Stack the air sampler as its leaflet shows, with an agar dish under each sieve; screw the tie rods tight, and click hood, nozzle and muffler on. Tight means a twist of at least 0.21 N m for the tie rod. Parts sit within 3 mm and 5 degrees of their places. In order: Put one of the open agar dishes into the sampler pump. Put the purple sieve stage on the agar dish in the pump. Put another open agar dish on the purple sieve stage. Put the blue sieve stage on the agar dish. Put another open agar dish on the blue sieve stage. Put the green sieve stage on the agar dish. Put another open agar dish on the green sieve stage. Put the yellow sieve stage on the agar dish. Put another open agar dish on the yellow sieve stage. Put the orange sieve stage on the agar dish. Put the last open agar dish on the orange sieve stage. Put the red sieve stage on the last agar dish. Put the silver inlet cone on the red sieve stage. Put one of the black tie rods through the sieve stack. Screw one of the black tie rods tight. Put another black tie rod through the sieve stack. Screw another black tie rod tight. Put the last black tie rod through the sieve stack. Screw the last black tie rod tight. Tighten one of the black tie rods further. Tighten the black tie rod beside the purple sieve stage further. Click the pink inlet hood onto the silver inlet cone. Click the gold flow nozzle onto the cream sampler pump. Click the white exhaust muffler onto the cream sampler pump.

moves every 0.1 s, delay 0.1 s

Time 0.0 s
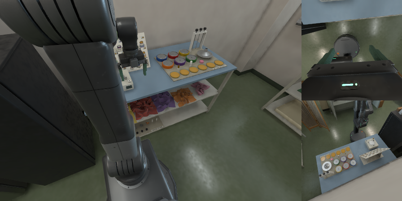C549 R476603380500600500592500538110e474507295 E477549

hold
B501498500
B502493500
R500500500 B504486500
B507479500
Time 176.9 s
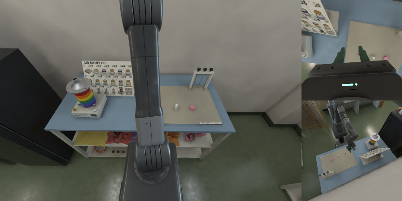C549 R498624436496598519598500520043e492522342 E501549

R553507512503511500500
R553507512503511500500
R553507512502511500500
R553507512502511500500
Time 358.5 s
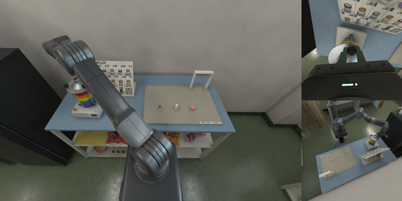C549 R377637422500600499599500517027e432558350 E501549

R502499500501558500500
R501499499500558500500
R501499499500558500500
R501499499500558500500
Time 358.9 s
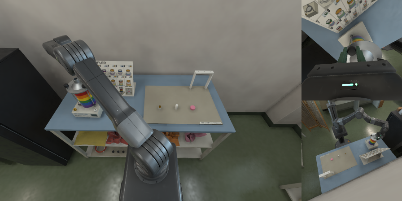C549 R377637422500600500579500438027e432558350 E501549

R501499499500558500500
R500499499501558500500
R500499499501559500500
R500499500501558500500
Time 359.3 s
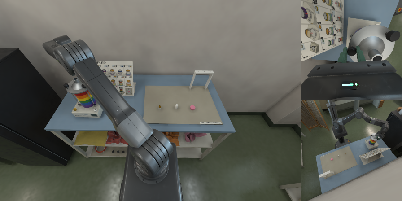C549 R377637422500600500506500400028e432558350 E501549

R501499500500554500500
R501499500500534501500
R502499500500514501500
hold
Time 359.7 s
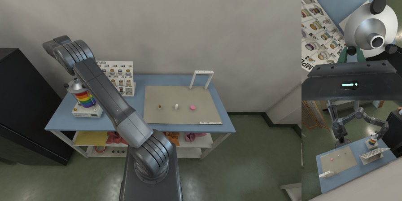C549 R377637422500600500448500415027e432558350 E501549

hold
R502499500501500500514
R502499500501500500511
hold
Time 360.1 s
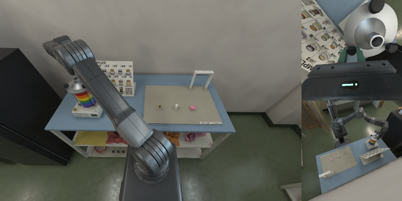C549 R377637422499600500446500416027e432558350 E501549

hold
hold
R500498498
hold
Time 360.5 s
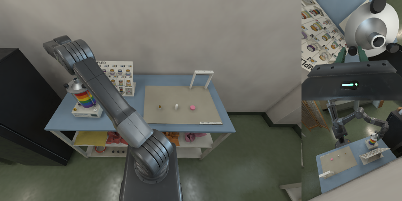C549 R377637423500600500446500416038e432558350 E501549

hold
hold
R501499499500498500500
R501499499500493500500
R501499499500475500500
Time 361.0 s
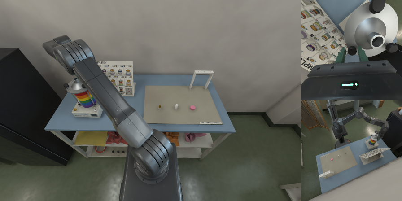C549 R377637422500600500447500415038e432558350 E501549

R501499499500455500500
R501499499500446500500
R501499499500445500500
R501499499500445500500
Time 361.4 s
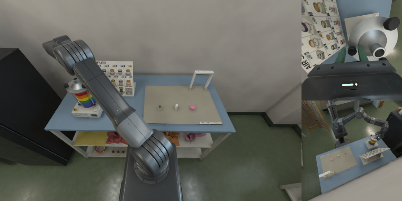C549 R377637423500600500500500400038e432558350 E501549

R502499499500445500500
R502499498500445500500
R501498498500444500500
R500498499500444500500
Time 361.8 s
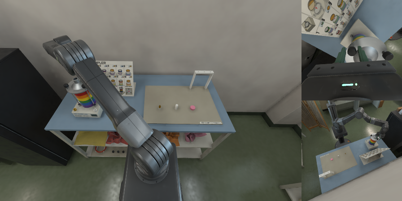C549 R377637422500600500573500432038e432558350 E501549

R501499499500448500500
R501499499500468500500
R501499499500489500500
R501499499
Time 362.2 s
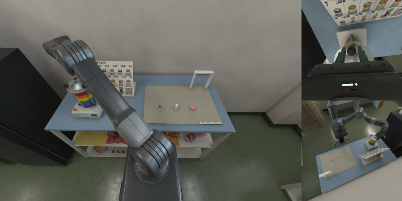C549 R377637422500600500600500494038e432558350 E501549

R502499499500500500500
hold
R501499499500500500462
R501499499500502500500
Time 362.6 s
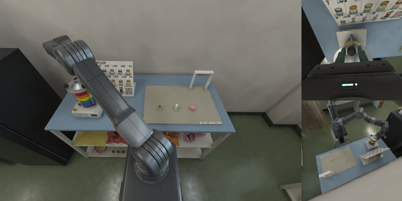C549 R377637423500600500600500496038e432558350 E501549

R501499498500507500500
R501499498500526500500
R501499499500545500500
R501499499501554500500
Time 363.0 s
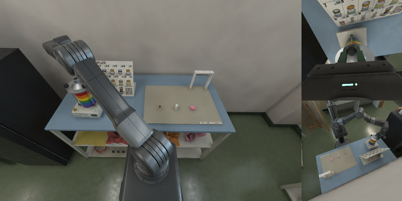C549 R377637422500600500598500479027e432558350 E501549

R501499499501556500500
R501499499500557500500
R501499499500557501500
R501499499500556501500
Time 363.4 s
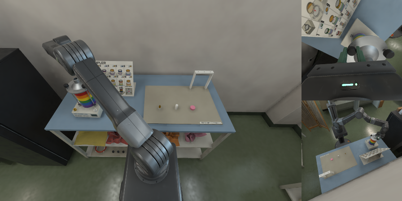C549 R377637422501600500553500415028e432558350 E501549

R500499499500556500500
R501499500500557500500
R501499500501553500500
R501499500501534500500
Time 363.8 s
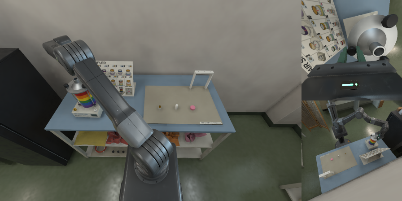C549 R377637422500600500474500403028e432558350 E501549

hold
R501499500500503500500
hold
hold
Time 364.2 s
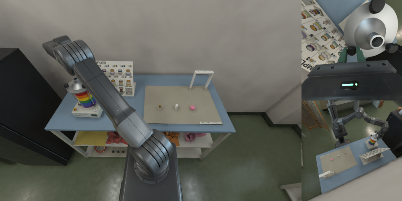C549 R377637422500600500447500415027e432558350 E501549

R502499500500500500514
R502499500500500500511
hold
hold
R501498498
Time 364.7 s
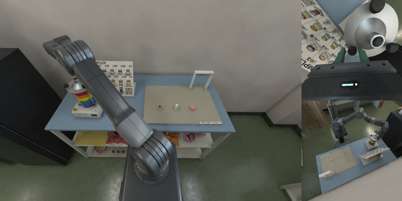C549 R377637423500600500446500416041e432558350 E501549

hold
hold
hold
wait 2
R501499499500498500500
